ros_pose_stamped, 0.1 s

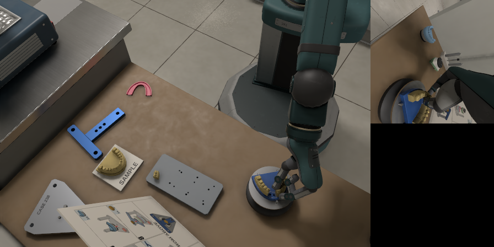R 697 100 80, 36 -41 -84, 65 76 -10, 2, tips 15 34 124, 16 57 125, 7 45 63. Camera 987 71 797, -45 -27 -85, -39 92 -9
pose: {position: {x: 0.6967, y: 0.1004, z: 0.0797}, orientation: {x: 0.318, y: 0.904, z: -0.142, w: 0.248}}
gripper: {position: 0.0021}
thumb: {thumb_x: 0.0154, thumb_y: 0.0338, thumb_z: 0.1240}
index: {index_x: 0.0160, index_y: 0.0567, index_z: 0.1254}
middle: {middle_x: 0.0069, middle_y: 0.0450, middle_z: 0.0631}

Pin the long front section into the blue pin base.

pose: {position: {x: 0.6967, y: 0.1005, z: 0.0797}, orientation: {x: 0.318, y: 0.904, z: -0.142, w: 0.248}}
gripper: {position: 0.0000}
thumb: {thumb_x: 0.0173, thumb_y: 0.0439, thumb_z: 0.1218}
index: {index_x: 0.0174, index_y: 0.0473, index_z: 0.1223}
